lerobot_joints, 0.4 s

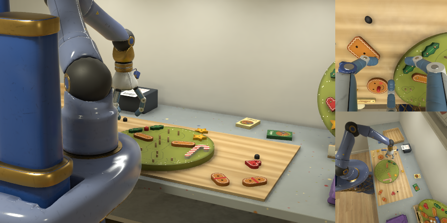R joints -53 55 -48 93 48 55 107, 536 176 78, 0 -1 -100, -49 -87 1, 67, tips 0 -41 142, 36 21 143, -36 21 143. Torso joints 540. Base. Camera -1008 -715 650, 86 41 -30, 43 -90 2
{"j1.pos": -52.5, "j2.pos": 55.0, "j3.pos": -48.3, "j4.pos": 92.7, "j5.pos": 47.6, "j6.pos": 55.2, "j7.pos": 106.8, "grip.pos": 47, "thumb_x.pos": 0.0, "thumb_y.pos": -40.6, "thumb_z.pos": 142.5, "index_x.pos": 36.3, "index_y.pos": 21.1, "index_z.pos": 143.2, "middle_x.pos": -35.9, "middle_y.pos": 21.1, "middle_z.pos": 143.3, "t1.pos": 540.4, "forward.pos": 0.0, "left.pos": 0.0, "turn_left.pos": 0.0}

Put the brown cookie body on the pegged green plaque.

{"j1.pos": -50.6, "j2.pos": 62.3, "j3.pos": -46.0, "j4.pos": 76.8, "j5.pos": 46.8, "j6.pos": 60.3, "j7.pos": 105.5, "grip.pos": 81, "thumb_x.pos": 0.0, "thumb_y.pos": -65.3, "thumb_z.pos": 146.7, "index_x.pos": 56.6, "index_y.pos": 33.0, "index_z.pos": 146.6, "middle_x.pos": -57.0, "middle_y.pos": 33.4, "middle_z.pos": 146.6, "t1.pos": 540.4, "forward.pos": 0.1, "left.pos": 0.0, "turn_left.pos": 0.0}
